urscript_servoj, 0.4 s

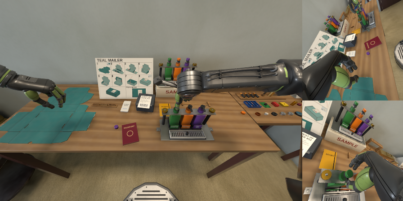R joints 114 36 -106 122 68 -89 108, 461 -135 182, 4 -1 -100, 92 -38 4, 37, tips 15 20 125, 24 72 125, 7 72 125, -10 40 59, -22 40 54. L joints 96 85 -76 96 121 -85 -46, 399 399 237, 0 0 -100, -47 88 -1, 14, tips 15 -32 124, 23 -61 126, 7 -61 125, -10 -40 66, -21 -39 59. Torso joints 362. Base. Head 0 43. Camera 105 2 536, 73 0 -68, 0 -100 0
servoj([1.9906, 0.6347, -1.8510, 2.1261, 1.1813, -1.5617, 1.8822]) # right
rq_move(158) # right
set_thumb([0.015, 0.020, 0.125]) # right
set_index([0.024, 0.072, 0.125]) # right
set_middle([0.007, 0.072, 0.125]) # right
set_ring([-0.010, 0.040, 0.059]) # right
set_little([-0.022, 0.040, 0.054]) # right
servoj([1.6838, 1.4757, -1.3262, 1.6691, 2.1044, -1.4825, -0.8111]) # left
rq_move(218) # left
set_thumb([0.015, -0.032, 0.124]) # left
set_index([0.023, -0.061, 0.126]) # left
set_middle([0.007, -0.061, 0.125]) # left
set_ring([-0.010, -0.040, 0.066]) # left
set_little([-0.021, -0.039, 0.059]) # left
set_torso([0.362])
set_base([0.000, 0.000, 0.0000])
set_head([0.0000, 0.7488])

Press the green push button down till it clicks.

servoj([1.9955, 0.6353, -1.8458, 2.1243, 1.1885, -1.5650, 1.8771]) # right
rq_move(164) # right
set_thumb([0.015, 0.022, 0.125]) # right
set_index([0.023, 0.072, 0.125]) # right
set_middle([0.007, 0.071, 0.125]) # right
set_ring([-0.010, 0.040, 0.063]) # right
set_little([-0.021, 0.039, 0.058]) # right
set_index([0.023, -0.062, 0.125]) # left
set_middle([0.006, -0.061, 0.124]) # left
set_base([0.000, 0.000, 0.0001])
set_head([0.0017, 0.7491])
